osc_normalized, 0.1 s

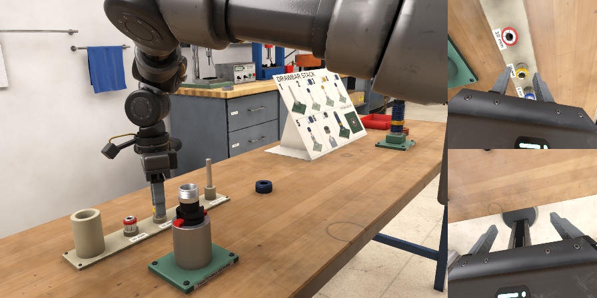R 330 -121 1072, 0 0 -100, 0 -100 0, 110. L 623 246 845, 0 0 -100, 86 -50 0, 46. Base. Camera 46 660 1154, 65 -71 -27, -74 -67 -4

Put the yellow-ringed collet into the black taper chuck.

[0.000, 0.000, 0.000, 0.000, 0.000, 0.000, -1.00, 0.001, 0.001, -0.005, -0.010, -0.008, 0.000, 0.76, 0.000, 0.000, 0.000]
